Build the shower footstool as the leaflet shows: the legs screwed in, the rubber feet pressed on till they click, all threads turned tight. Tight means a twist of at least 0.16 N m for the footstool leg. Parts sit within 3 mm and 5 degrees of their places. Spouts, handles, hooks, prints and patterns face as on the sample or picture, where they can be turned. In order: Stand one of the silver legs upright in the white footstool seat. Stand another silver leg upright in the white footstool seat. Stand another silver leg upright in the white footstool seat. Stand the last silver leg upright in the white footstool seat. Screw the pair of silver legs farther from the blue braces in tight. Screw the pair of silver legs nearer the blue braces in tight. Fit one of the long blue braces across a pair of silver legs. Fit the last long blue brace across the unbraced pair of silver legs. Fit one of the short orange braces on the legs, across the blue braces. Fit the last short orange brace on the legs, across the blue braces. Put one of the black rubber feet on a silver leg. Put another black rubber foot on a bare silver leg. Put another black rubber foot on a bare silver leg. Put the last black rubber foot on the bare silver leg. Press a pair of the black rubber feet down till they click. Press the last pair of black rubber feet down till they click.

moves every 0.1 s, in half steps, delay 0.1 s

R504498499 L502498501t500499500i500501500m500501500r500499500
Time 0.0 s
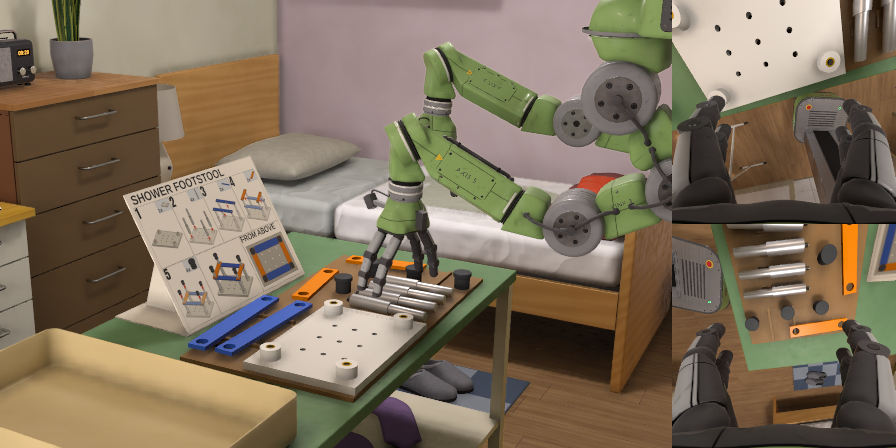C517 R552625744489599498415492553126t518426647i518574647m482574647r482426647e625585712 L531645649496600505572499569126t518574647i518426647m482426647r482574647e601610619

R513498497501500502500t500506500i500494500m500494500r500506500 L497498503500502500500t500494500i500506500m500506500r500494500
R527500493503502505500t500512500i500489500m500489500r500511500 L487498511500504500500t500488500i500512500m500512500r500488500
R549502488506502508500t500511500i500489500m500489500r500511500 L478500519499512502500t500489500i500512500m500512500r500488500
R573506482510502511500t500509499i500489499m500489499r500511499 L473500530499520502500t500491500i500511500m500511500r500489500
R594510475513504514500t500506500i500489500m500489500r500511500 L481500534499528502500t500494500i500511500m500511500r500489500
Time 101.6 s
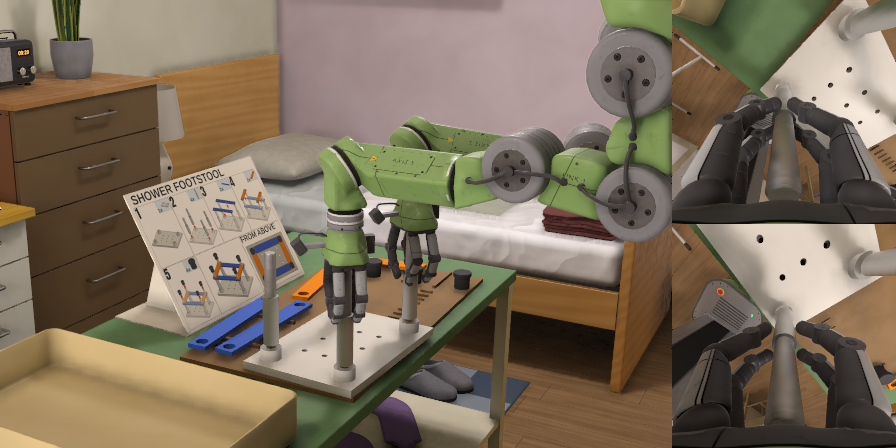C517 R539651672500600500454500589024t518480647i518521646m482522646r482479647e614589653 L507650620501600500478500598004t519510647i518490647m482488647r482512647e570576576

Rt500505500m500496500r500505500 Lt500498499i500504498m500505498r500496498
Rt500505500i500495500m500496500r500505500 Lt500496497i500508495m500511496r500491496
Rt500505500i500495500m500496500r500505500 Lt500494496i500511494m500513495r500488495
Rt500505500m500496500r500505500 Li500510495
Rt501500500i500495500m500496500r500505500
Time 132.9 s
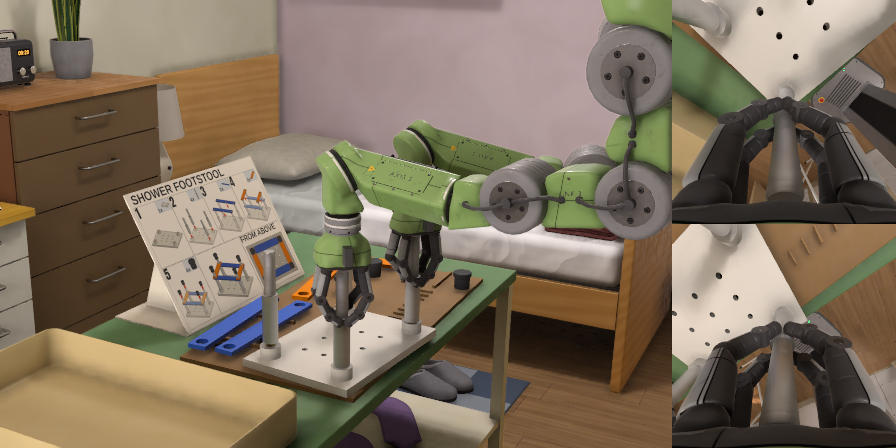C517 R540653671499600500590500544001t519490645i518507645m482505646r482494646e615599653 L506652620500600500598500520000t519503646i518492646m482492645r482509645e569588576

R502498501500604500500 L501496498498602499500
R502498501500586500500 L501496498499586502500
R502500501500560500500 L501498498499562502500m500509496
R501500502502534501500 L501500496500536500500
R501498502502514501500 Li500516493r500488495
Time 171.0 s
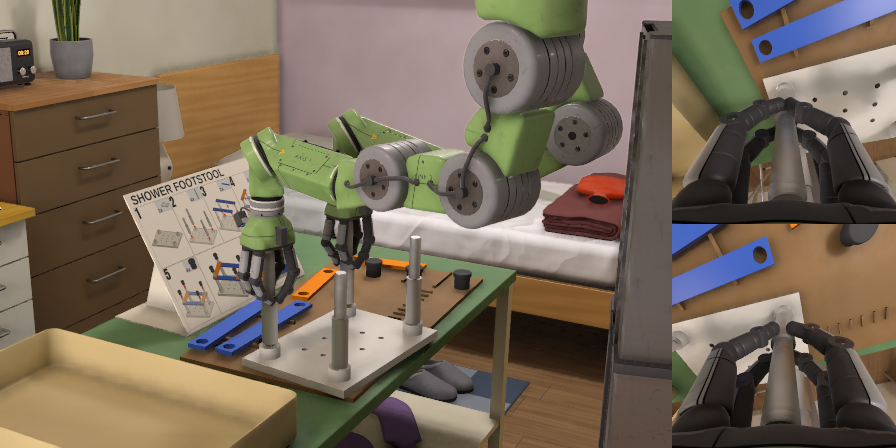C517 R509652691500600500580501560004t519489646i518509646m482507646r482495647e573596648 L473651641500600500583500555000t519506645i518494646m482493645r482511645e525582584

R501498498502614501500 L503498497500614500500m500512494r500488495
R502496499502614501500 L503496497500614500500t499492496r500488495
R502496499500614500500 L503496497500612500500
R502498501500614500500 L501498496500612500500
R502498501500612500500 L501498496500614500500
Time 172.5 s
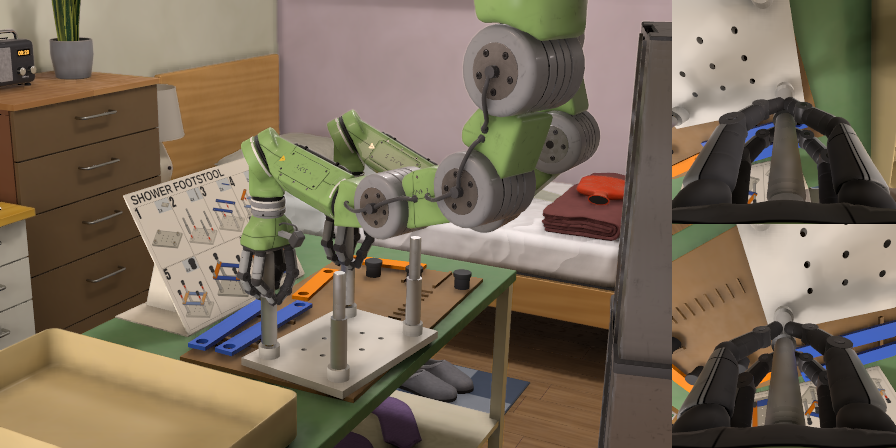C517 R509652691499600500427500432001t519492645i518508645m482507646r482496646e571609649 L474651642500600500423500436000t519506645i518494646m482494645r482509645e525592584

R502496499498612499500 L499496496499614502500
R502496499500614500500 L499496496499612502500
R502496499500614500500 L499496496500612500500
R501496498500614500500e495504505 L499496496500614500500
R501496498500614500500 L499496496502614501500
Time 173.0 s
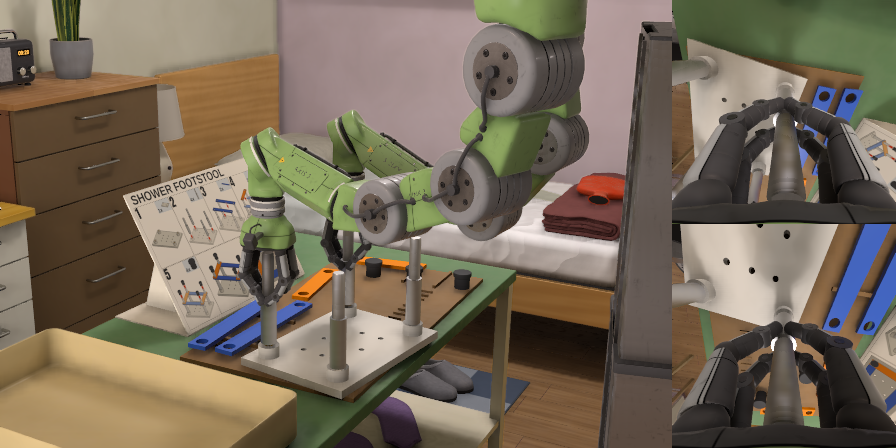C517 R509652691500600500408500538001t519491645i518508645m482507646r482496646e570613650 L474651641501600500410501544000t519506645i518494646m482494645r482509645e525595584

R502496499500612500500 L501494498502614501500
R502496499500608500500 L501496498500608500500
R501498498500584500500 L501498498500582500500
R501500498500554500500 L502500499502554501500
R502498499500526500500t499506498i500490496m500488495r500513494 L503498497502526501500
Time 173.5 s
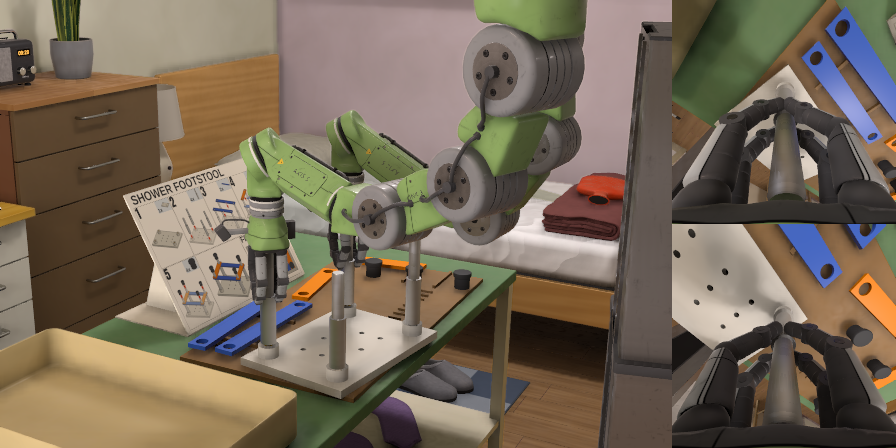C517 R509652691500600501472500596000t519491645i518508645m482507646r482496646e570616650 L473651641500600500478500597000t519506645i518494646m482494645r482509645e525597584

Rt499507497i500488495m500487494r500514493 L503498497500508500500t499495498i500510496m500506497r500494497
Rt499504498i500492497m500491496r500510495 Lt499494498i500511495m500508497r500492497
Lt499495498i500510496m500506497r500493497
hold
Rr500511495 Lm500507497
R501500496t500504498i500494497m500493496r500508496 L502500499t499496498i500508496m500505498r500495498
R501504496t500497500i500503500m500502499r500498499 L502504499t499505500i500498499m500496500r500502500
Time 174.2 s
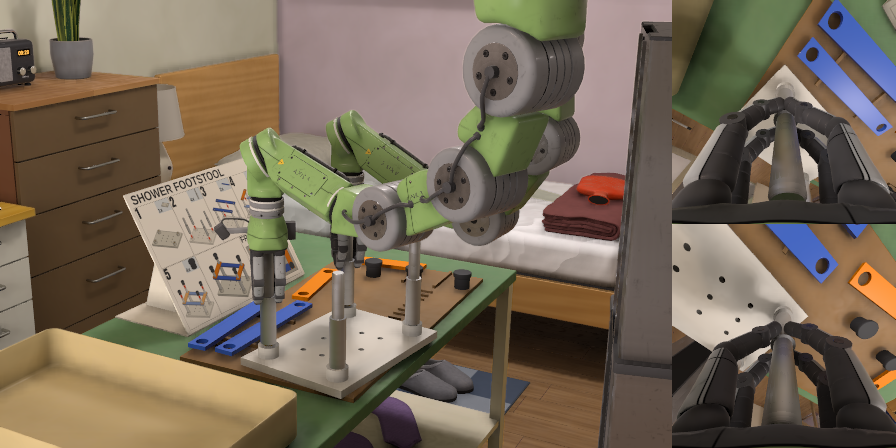C517 R509652691500600500479500598001t519490646i518508645m482507646r482495646e569616651 L473651641500600500485500599000t519506646i518494646m482494645r482510645e525597584

Rt500489501i500512501m500513500r500485500 Lt499514501i500486500m500486501r500511501
Rt499486501i500515501m500516501r500481501 L502504499t499517501i500483501m500483502r500514502
R501500498498492501500t499487501i500515501r500480501 L502500499500492500500t499517501i500481501m500483501r500515501
R501492498499476502500t500494501i500509501r500489501 L501492498500476500500t500508500i500490501m500491501r500508501
R503490497500450500500t500499500i500503500r500496500 L503490497500450500500t500502500i500497500m500497500r500503500
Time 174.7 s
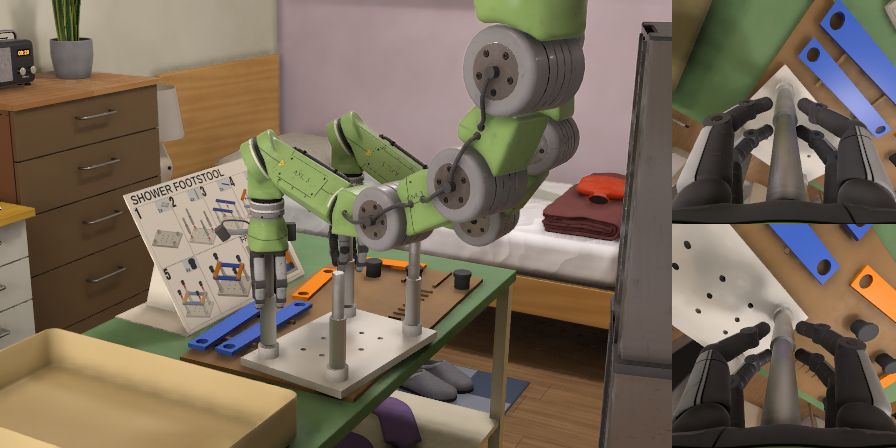C517 R509653691500600500477500597027t518478646i518521646m482521646r482479646e569616651 L474652641500600500483500598027t518522646i518479646m482479646r482521647e525597584

R503492497500418500500r500501500 L503492497502418501500t500499500
R503498497500398500500i500499500r500501500e503480497 L503498497500400500500r500499500e501498498
R502498499502394501500 L501500496500394500500
R501498498502392501500 L501498498500392500500
R501500498500392500500 L501500498500390500500
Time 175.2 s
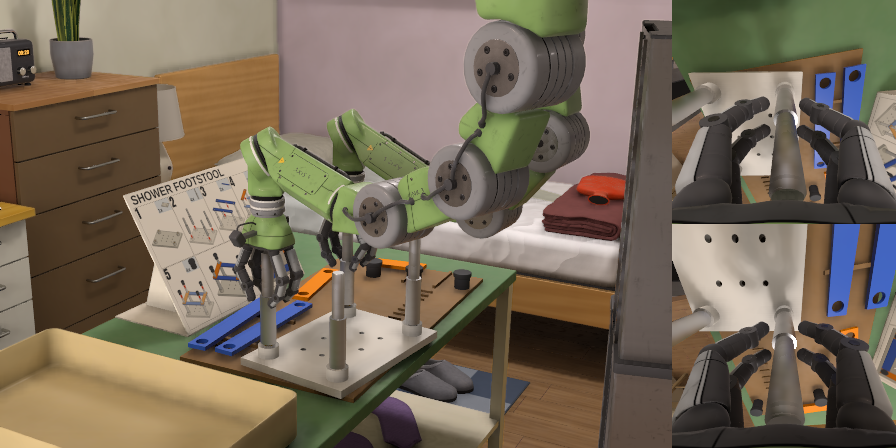C517 R509652691500600500418500557031t518476646i518524646m482523647r482476647e570612650 L474651641500600500421500562032t518524646i518476647m482476647r482524647e525596584

R503498497500392500500 L501498498500392500500
R503498497499392502500 L503498497500392500500
R503498497499392502500 L503498497500392500500
R501498498502392501500 L503498497500392500500
R501498498502392501500 L501498498500392500500
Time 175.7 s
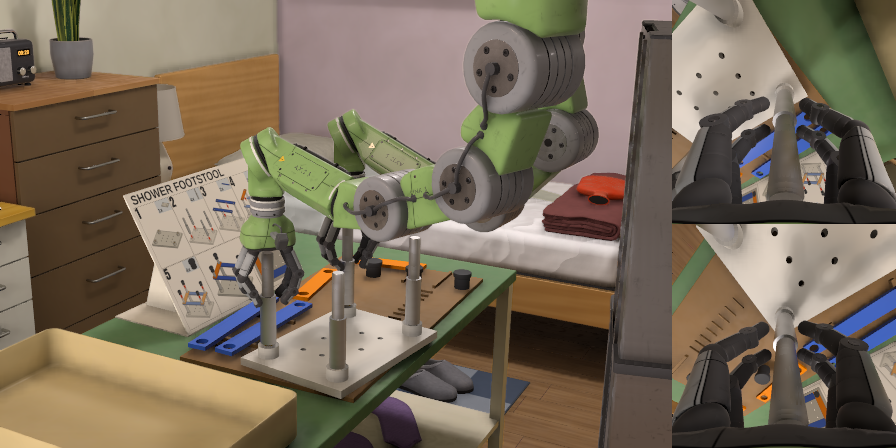C517 R509652691500600500412500452031t518476646i518524647m482523647r482476647e571609650 L474651641500600500409500458032t518524646i518476647m482476647r482524647e525593584

R501498498500392500500 L501498498500392500500
R501498498500392500500 L501498498500392500500
R502498499502392501500 L501498496500392500500
R503498497502392501500 L501498496500392500500
R503496497500392500500 L503498497500392500500
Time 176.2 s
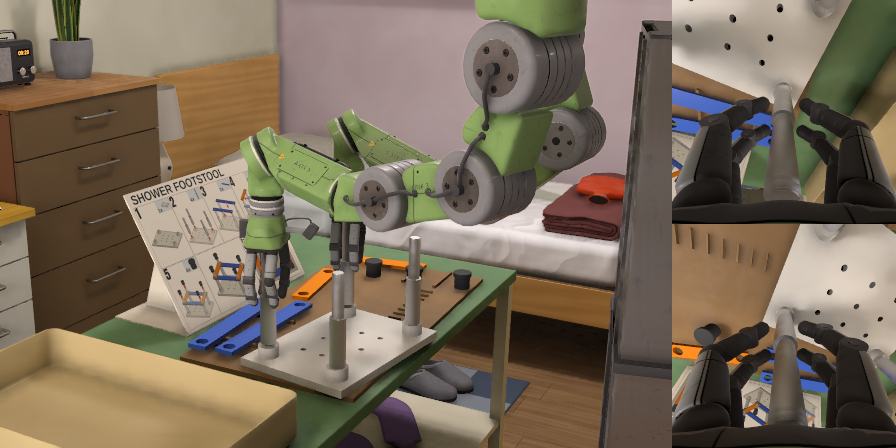C517 R509652692500600500493500400031t518476646i518524647m482523647r482476647e572606649 L474651641500600500487500401032t518524646i518476647m482476647r482524647e525590584

R501496498499392502500 L502498499502392501500
R501498498499392502500 L502498499502392501500
R501500498502392501500 L501498496500392500500
R502498499502392501500 L501498496500392500500
R503498497500392500500 L501498498500392500500
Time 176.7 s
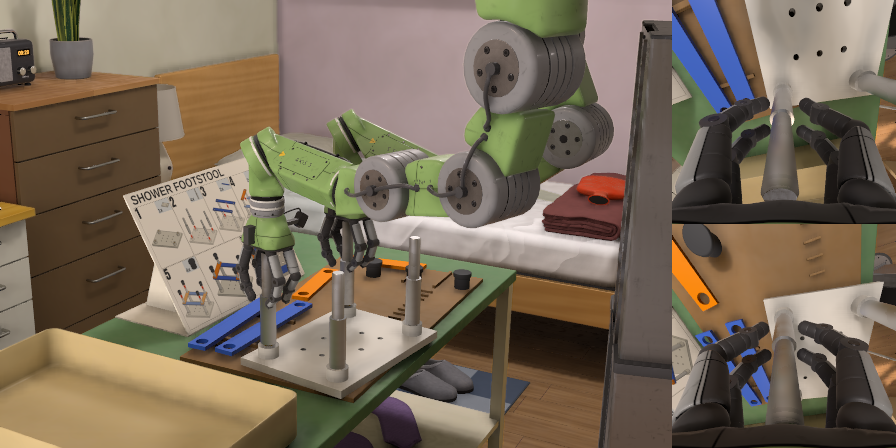C517 R509652691500600500580500440031t518476646i518524647m482523647r482476647e572602649 L474651641500600500576500435032t518524646i518476647m482476647r482524647e525586584

R501498496500392500500 L501498498500392500500
R501498498499394502500 L502498499500392500500
R502498499499392502500 L503498497500392500500
R502498499502392501500 L503498497500392500500
R501498496502392501500 L501498496499392502500e500502500
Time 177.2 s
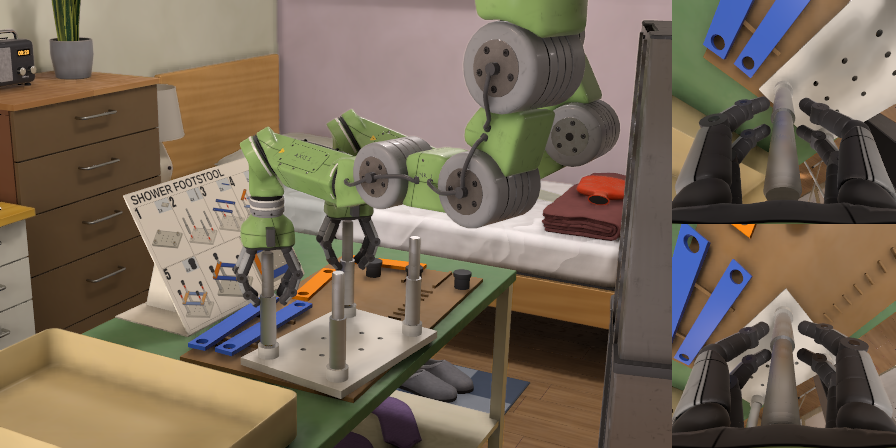C517 R509652691500600500597500525031t518476646i518524647m482523647r482476647e573598648 L474651641501600500598499519032t518524646i518476647m482476647r482524647e525581584

R501498496499392502500 L501500498499392502500
R503498497500392500500 L502500499500392500500
R502498499500402500500 L502496499502402501500e498496501
R502498499500420500500 L501498498500418500500
R501498498499432502500 L501500496500432500500
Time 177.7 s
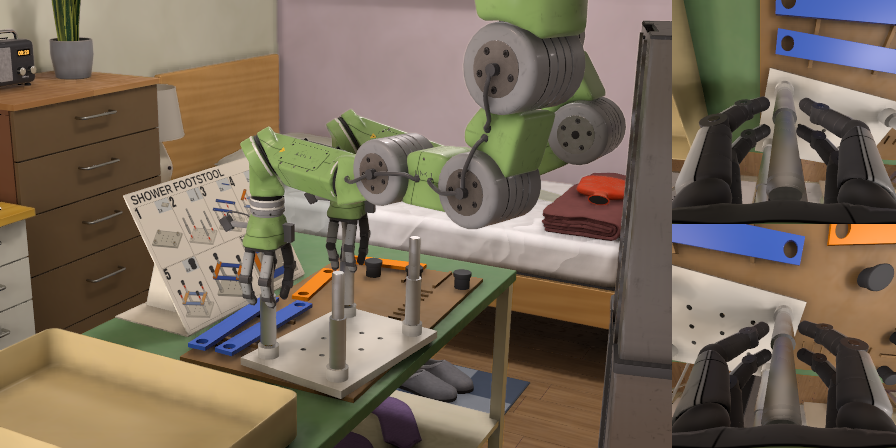C517 R509652691500600500527500596031t518476646i518524647m482523647r482476647e573594648 L474651641500600500533500595032t518524646i518476647m482476647r482524647e525580584

R501498498499442502500 L501498496500442500500
R503498497500466500500 L503498497500466500500
L502498499500488500500
Le499480502
R501500498500500500500 L501498498
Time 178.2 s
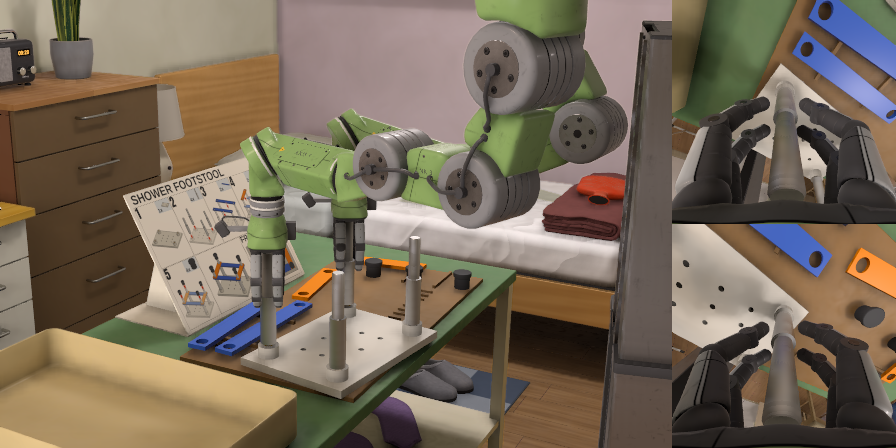C517 R509652691500600500493500600031t518476646i518524647m482523647r482476647e573592648 L474651641501600500499500600032t518524646i518476647m482476647r482524647e525578584

Le498488499
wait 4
L503498497
hold
L503498497
hold
hold
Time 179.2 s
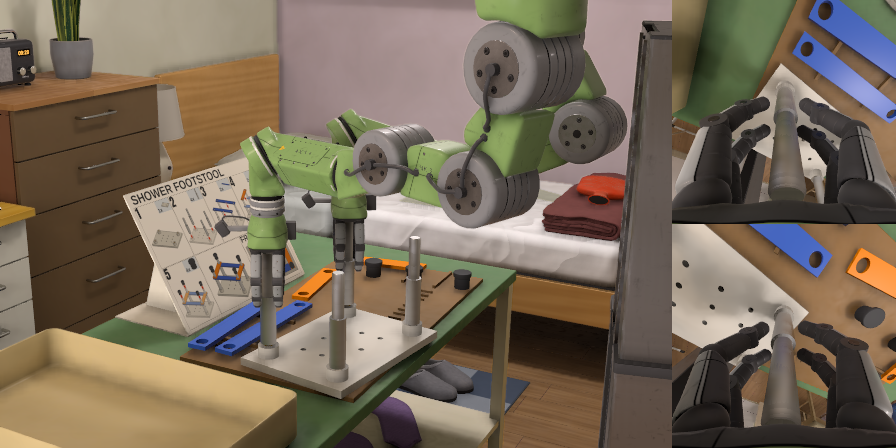C517 R509652691500600500493500600031t518476646i518524647m482523647r482476647e573592648 L474651641501600500499500600032t518524646i518476647m482476647r482524647e525577584

hold
R501496496502500501500t500505500i500495500m500495500r500505500 L498498499501500502500t500495500i500505500m500505500r500495500
L494498500
Ri500495500m500495500r500505500 Li500505500m500505500r500495500
Rt500505500i500495500m500495500r500505500 Lt500495500i500505500m500505500r500495500
Ri500495500m500495500r500505500 Li500505500m500505500r500495500
Rt500505500i500495500m500495500r500505500 Lt500496500i500505500m500505500r500495500
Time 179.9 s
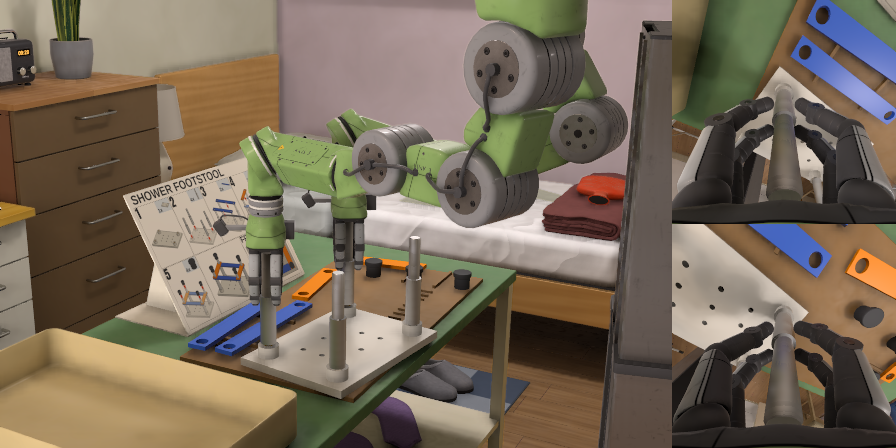C517 R509652691500600500493500600020t518482646i518518647m482518647r482482647e573592648 L473651642500600500499500600021t518519646i518481647m482481647r482518647e524577585

Rt500505500i500495500m500495500r500505500 Lt500496500i500505500m500505500r500495500
Ri500495500m500495500r500505500 Lt500496500i500505500m500505500r500495500
Rt500505500i500495500m500495500r500505500 Lt500496500i500505500m500505500r500499500
Rt500499500i500495500m500495500r500505500 Lt500496500i500505500m500501500
Rt500499500i500500499m500495500r500505500 Lt500496500i500505500
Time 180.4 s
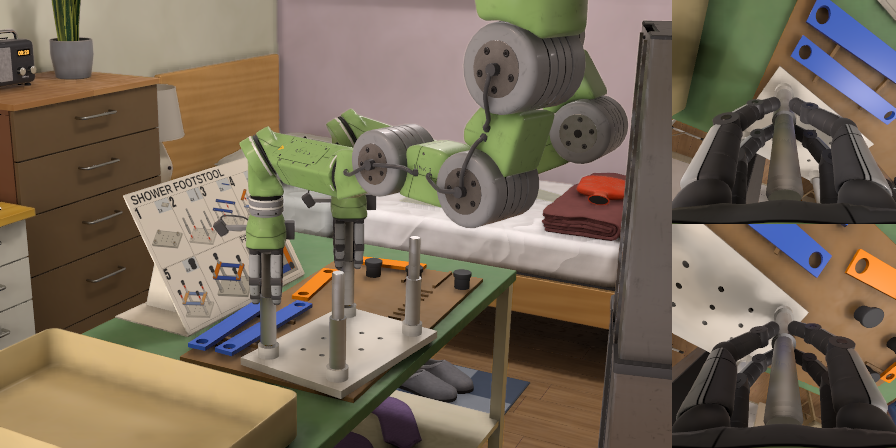C517 R509651691500600500493500600008t518488647i518512647m482511647r482489647e573592648 L473651642500600500499500600007t518512646i518489647m482487647r482514647e524577585

R502498499500502500500m500495500r500506500 L501498498500502500500t500496500i500505500
R503500497500516500500t500503499i500495499m500497499r500503499e498498501 L501500498500516500500t500496500i500505500e498516499
R501500496500536500500t500507497i500489496m500493496r500507496e500496500 L501502498500536500500t500499500i500501499m500502499r500498499e501530498
R501500496500568500500t500509497i500487496m500491495r500509495 L503500497500568500500t500497498i500506497m500508497r500492497
R501500498500596500500t500509497i500488495m500490495 L501498496500596500500t500494496i500511494m500512495r500488495
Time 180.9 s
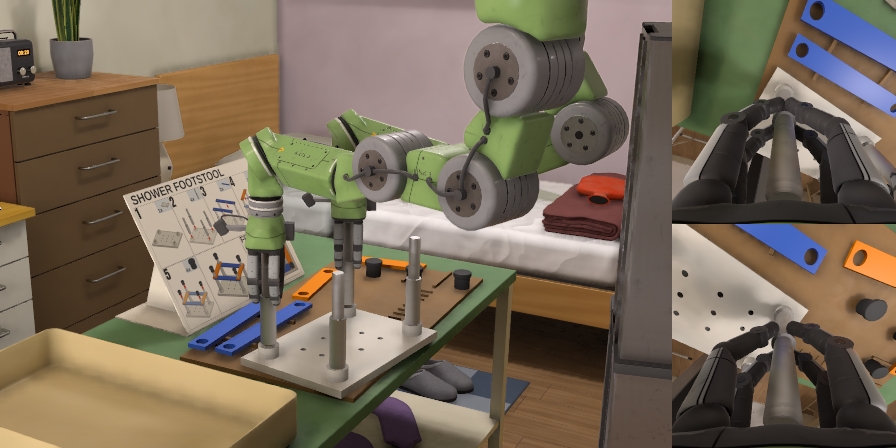C517 R509652691500600500502500600007t519488647i518511647m482507647r482493647e573592648 L473651642500600500507500600000t518507647i518494647m482487647r482514647e524580584

R501498498500610500500t500508497i500488495m500490495r500510495 L501498498500610500500m500512495r500488495
R501498496500614500500i500488494m500488494r500511494 L501498498500614500500t500493497i500512494m500511495r500487495
R501498496500614500500t499508496i500486494m500487494r500512494 L501496498500614500500t500492497i500513494m500512495r500486495
R501498498500614500500 L501496498500614500500t500492496i500514493r500486494
R501496498500614500500t499508496m500487494r500513494 L501496496500614500500m500512495
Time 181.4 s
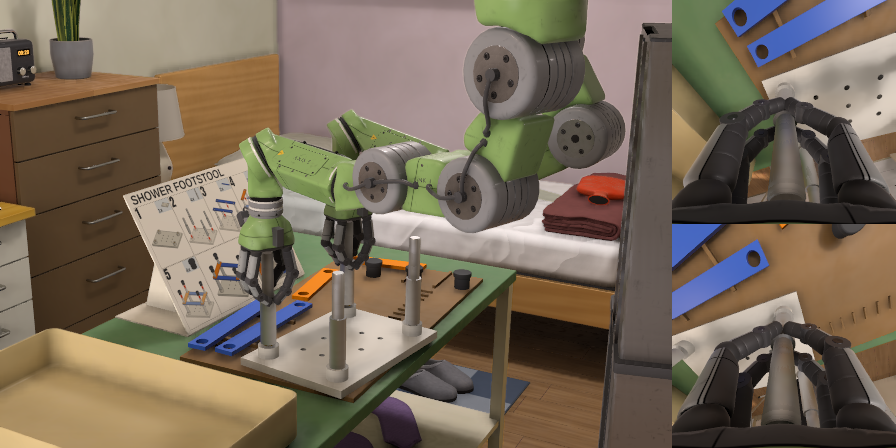C517 R509652691500600500586500551000t519491646i518507646m482506646r482494645e573596648 L473651642500600500589500546000t519507646i518495646m482492645r482510646e525584584

R502496499500612500500 L501496496500614500500t499491496
R502496499500612500500 L501496496500612500500
R502496499501614498500 L501496496500612500500
R502498501501614498500 L501496496499614502500
R502498501502614501500 L501498496499614502500
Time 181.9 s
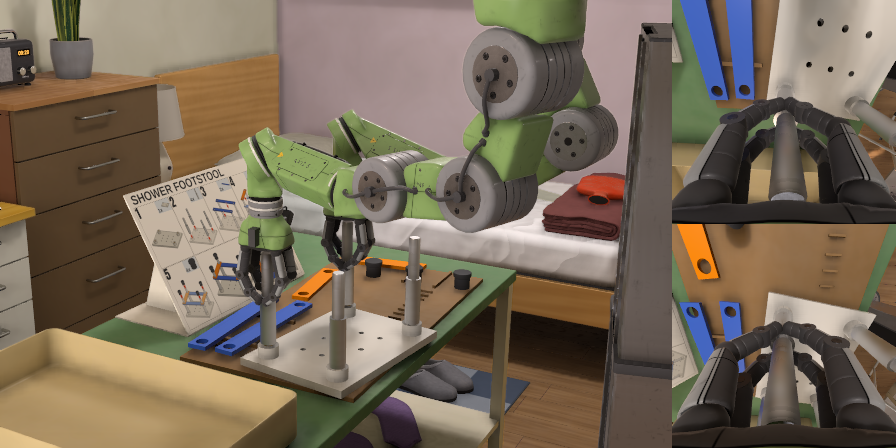C517 R509652691500600500588500452000t519491646i518506646m482506646r482494646e573601648 L473651642500600500585500447000t519506646i518495646m482494645r482510646e525587584

R502496501502614501500 L501496496500614500500
R504496501500614500500 L500496494500614500500
R504496501500614500500 L500498494499612502500
R504498501500612500500 L500498494498612501500i500515493
R502498499500612500500 L498496493498614501500r500488495
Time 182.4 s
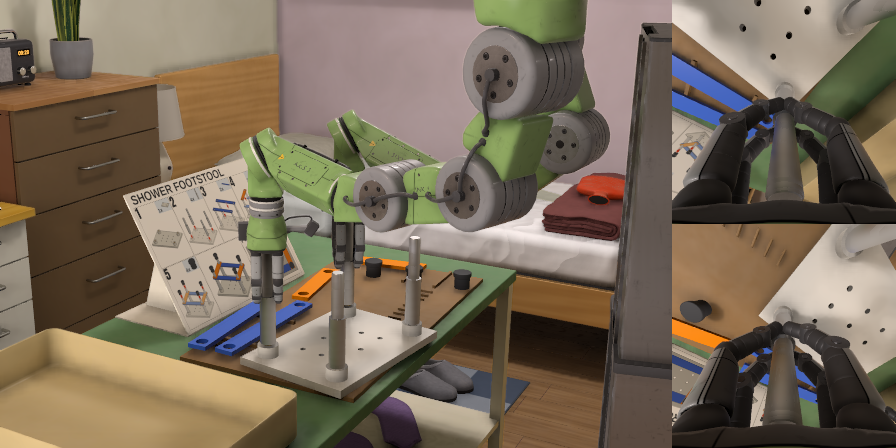C517 R509652691499600500502500400000t519492645i518507646m482506646r482494646e572606649 L473651642500600501496501400000t519506645i518494646m482494645r482508645e525590584

R502496499501614498500 L498496493499614502500
R502496499501614498500 L498496493500612500500
R502496499500614500500 L500496494500612500500
R502496499500614500500 L500496494499614502500
R504498499500614500500 L499496496499614502500
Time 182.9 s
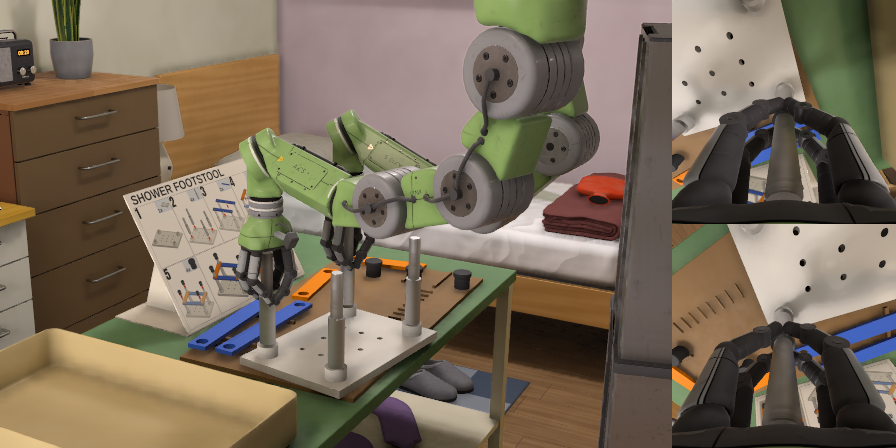C517 R509652691500600500421500439000t519492645i518507646m482506646r482494646e571610649 L473651642500600501417501444000t519505645i518494646m482493645r482508645e525593584

R504498499500614500500 L499496496499614502500
R502496499500614500500 L499496496499614502500
R502496499500612500500e497502503 L499496496499614502500
R502496499500612500500 L501496496499612502500
R502496499500614500500 L501496496500612500500
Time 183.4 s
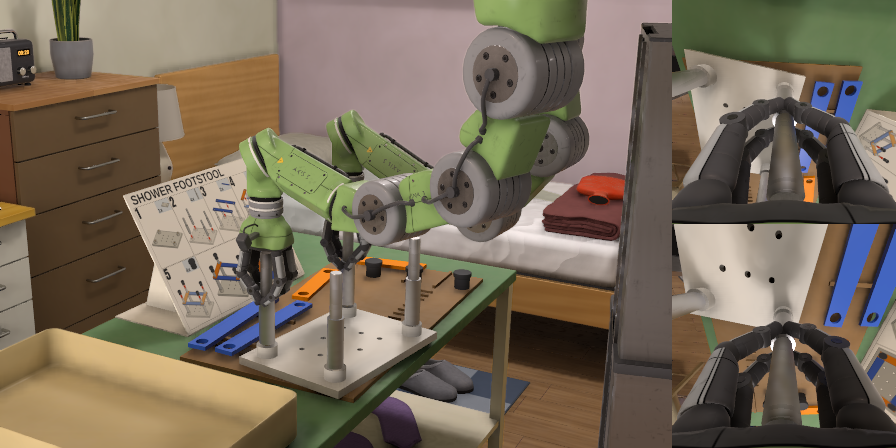C517 R509652691500600500412500548000t519491645i518507646m482506646r482494646e570614650 L473651642500600500415500553000t519506646i518494646m482493645r482508646e525595584

R502498499500610500500 L501496496500608500500
R503498497500584500500 L501498496499584502500
R501500496500552500500 L501500496499554502500
R501498496500524500500 L503498497500526500500t499493497i500513494m500509496r500490495
R503498497500508500500 L503498497t499494498i500511496m500507497r500492497
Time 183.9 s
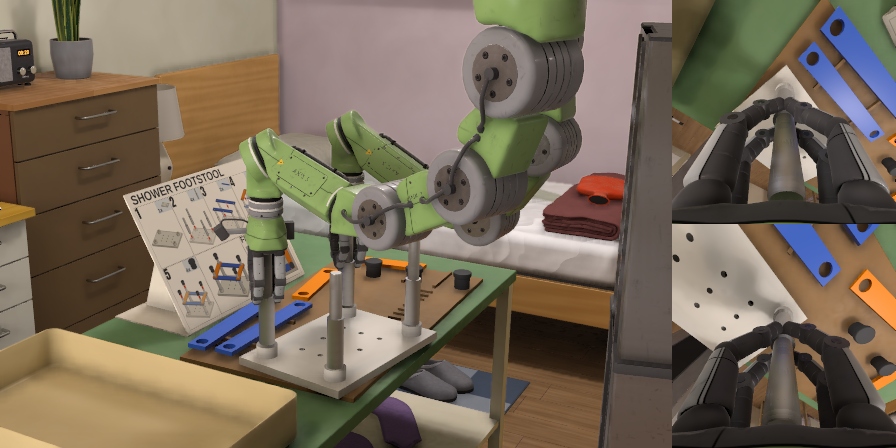C517 R509652691500600501476499597000t519491645i518506646m482506646r482494646e570616650 L473652642499600500481500598000t519506646i518494646m482493645r482508646e525597584

Li500511495
Lt499493497i500513494m500509496r500490496
Li500512495m500508497r500491496
hold
R503500497t500506497i500490495m500489495r500510495 L503500497t499495498i500509496m500506498r500493497
R503504497t500498499i500500498m500500498r500499498 L503504497t499504499i500498498m500497499r500502499
Rt499488501i500513501m500513501r500487501 Lt499514500i500486500m500487501r500511500
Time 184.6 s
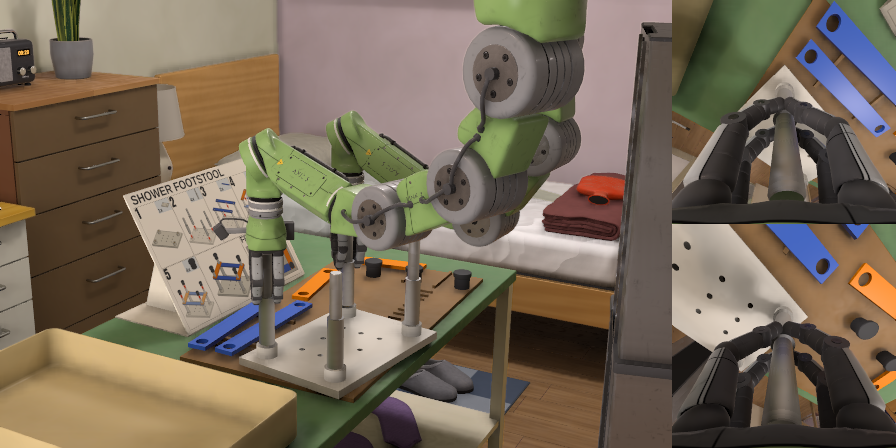C517 R509652691500600501479499598000t519491645i518507646m482506646r482494646e570616650 L473652642500600500485500599000t519506646i518494647m482493645r482509646e525597584

R501504496t499486501i500517501m500517501r500483501 L503504497t499517500i500482500m500483501r500514500
R501500498500492500500t499485502i500518502m500517502r500481502 L502500499500492500500t499518502i500481501m500483502r500515502
R501492498500476500500t500493501i500511501m500510501r500488501 L501492498500476500500t500509500i500490500m500491500r500509501
R502490499500450500500t500498500i500503500m500504500r500496500 L501490498500450500500t500502500i500497500m500497500r500503500
R503492497500418500500t500501500 L501494496500420500500
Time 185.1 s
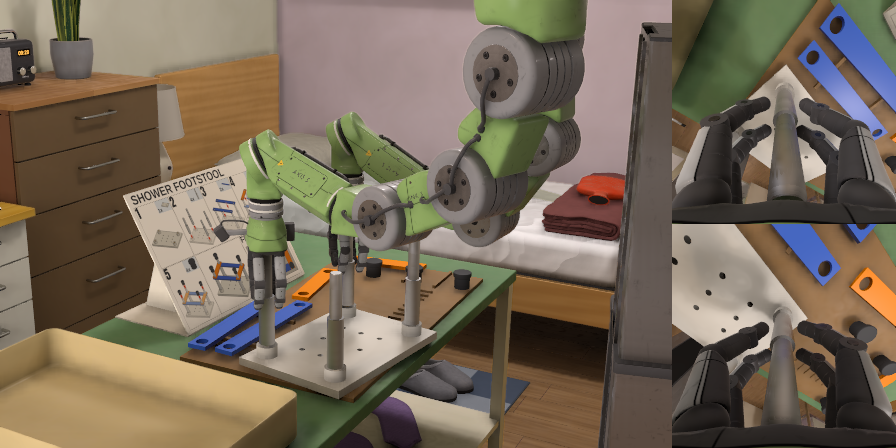C517 R509653691500600500471500596033t518475647i518524647m482523647r482476646e570616651 L473652642500600500477500597034t518525647i518476646m482476647r482524647e525597584

R501496496500398500500 L503496497502400501500t500498500r500499500
R501498496500394500500r500501500 L503498497502392501500
R501498498500392500500e505480497 L501498498500392500500e500496500
R502498499502392501500 L501500498500392500500
R502498499502392501500 L501498498502392501500
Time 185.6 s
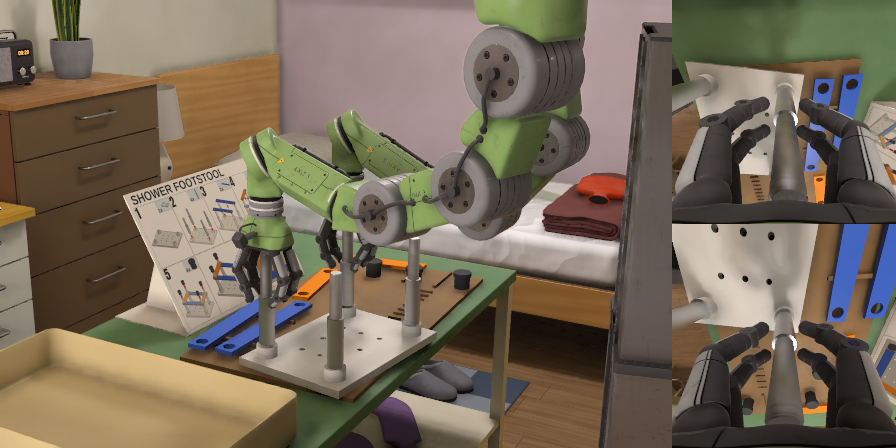C517 R509652691500600500412500548032t518476647i518524647m482524647r482476646e570612650 L473651642500600500415499553032t518524646i518476646m482476646r482524646e525595584

R503500497500392500500 L503500497501392498500
R501496498500392500500 L502496499501392498500
R501498498500392500500 L501498498500392500500
R501498498500392500500 L501500496500392500500
R503498497500392500500 L503498497502390501500
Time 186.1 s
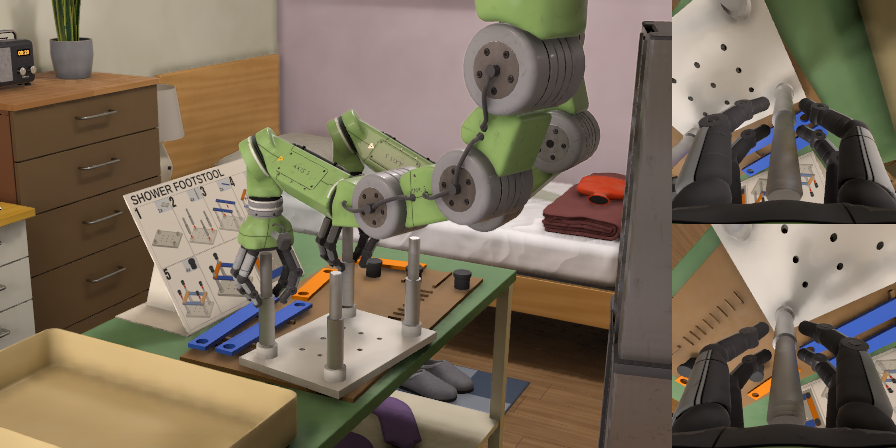C517 R509652691500600500418500443032t518476647i518524647m482524647r482476646e571609649 L473651642500600500414500449032t518524646i518476646m482476646r482524646e525592584

R503498497500392500500 L502498499502392501500
R503498497502392501500 L502498499500392500500
R501498498502392501500 L501498498500392500500
R501498498500392500500 L501498498502392501500
R501498498500392500500 L501498496502392501500
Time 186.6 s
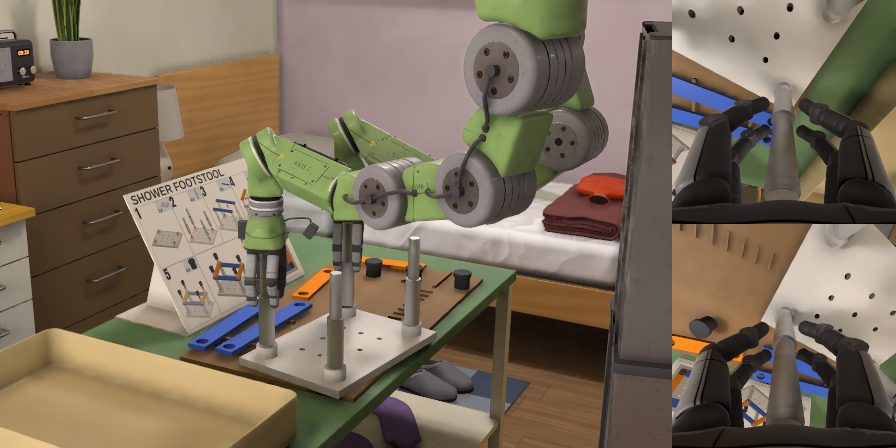C517 R509652691500600501493501400032t518476647i518524647m482524647r482476646e572605649 L473651642500600500487500401032t518524646i518476646m482476646r482524646e525589584

R502498499500392500500 L501498496502392501500
R503498497500392500500 L503498497501392498500
R503498497502392501500 L502498499501392498500
R501498498501392502500 L501498498500392500500
R501498498500392500500 L501500496502392501500
